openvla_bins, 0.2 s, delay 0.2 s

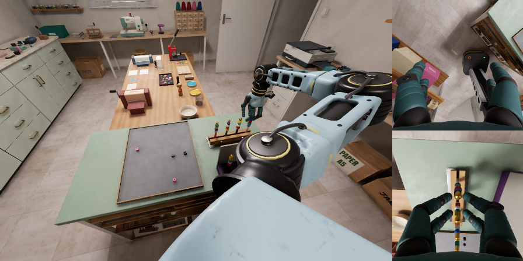R 266 -71 709, -3 70 71, 25 70 -67, 18, tips 18 -17 131, 19 17 131, -19 17 131, -19 -17 131. L -471 277 92, 0 70 72, 58 -58 57, 112, tips 19 66 131, 19 -66 131, -19 -66 131, -19 66 131. Base. Head -54 46. Camera 618, 0 -70 -72

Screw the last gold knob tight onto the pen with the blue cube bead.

133 130 126 128 69 66 42 128 128 128 128 128 128 128 128 128 128 128 128 128 128 128 128 128 128 255 128 128 128 128 128 128 128 128 128 128 128 128 128 128 128 128 128
